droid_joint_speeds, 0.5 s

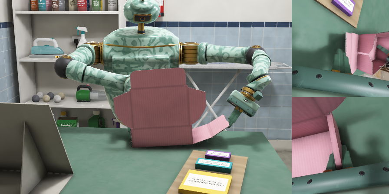R joints 100 16 -103 101 79 -88 122, 563 -15 23, 51 5 -86, -2 -100 -7, 9. L joints 109 69 -107 87 144 -63 12, 577 343 78, 29 -57 -77, -23 -82 52, 0. Torso joints 231. Base. Camera 1890 57 500, -97 -2 -24, -2 100 0

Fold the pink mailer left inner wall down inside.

[0.01, -0.05, -0.03, -0.04, 0.04, -0.07, 0.02, 1.00, 0.20, -0.11, -0.04, 0.20, -0.16, 0.05, 0.38, 0.42, 0.003, 0.000, 0.000, 0.000]
